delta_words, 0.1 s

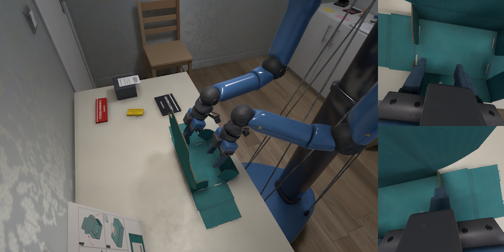R -5 749 636, -41 91 -12, -28 0 96, 0. L 105 727 510, -34 93 -10, -28 0 96, 56. Base. Camera 825, 1 73 68, 100 -1 0

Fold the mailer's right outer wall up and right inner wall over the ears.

R left 1 down 5 tipaway 0 L right 14 up 11 near 35 tipnear 4 ccw 1 tipleft 11 close 6 B500500500
